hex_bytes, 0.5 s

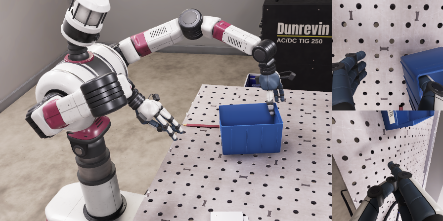R -54 755 1116, 66 72 -22, 68 -70 -23, 0, tips 0 24 136, 23 9 156, 0 32 156, -23 9 156. L 355 818 1349, 19 98 -7, -37 1 -93, 90, tips 0 55 145, 23 -53 147, 0 -53 147, -23 -53 147. Camera 914, -5 51 86, 100 10 0

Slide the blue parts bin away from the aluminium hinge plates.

7F080A7F7800800800FFF80080480B8008008008008087FA80080080080E7E180080080080049E8008157FD8007E98008007E98008007E9800
